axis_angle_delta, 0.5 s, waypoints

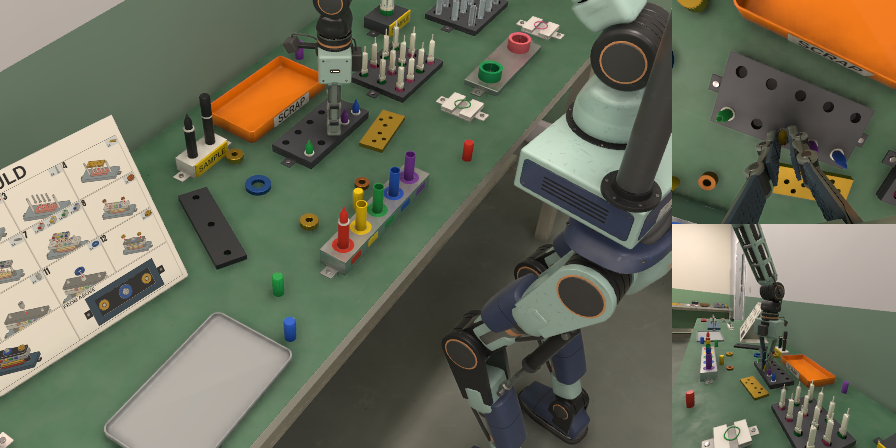R 504 172 43, 0 0 -100, 71 -71 0, 13. Base. Camera -388 1126 1051, 48 -52 -70, -73 -68 1

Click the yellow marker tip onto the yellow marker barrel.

position: -0.8 0.6 5.0; gripper: 0.7
base: 0.0 0.0 0.0
